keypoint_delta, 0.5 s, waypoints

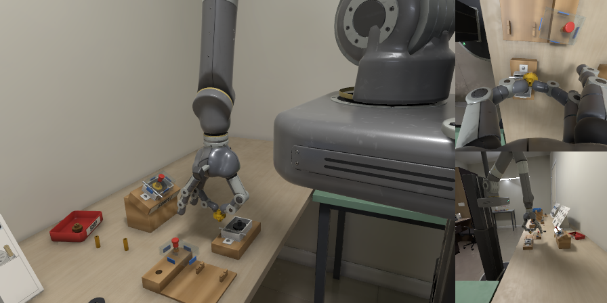R -35 393 729, 0 100 0, -89 0 46, 6, tips 0 -18 158, 30 96 176, 0 12 160, -30 96 176. Base. Camera 512, -1 31 95, 100 3 0

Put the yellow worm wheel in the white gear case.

R539530532494500503506500497t500505497i500501500m500493496r500501500 B500500500
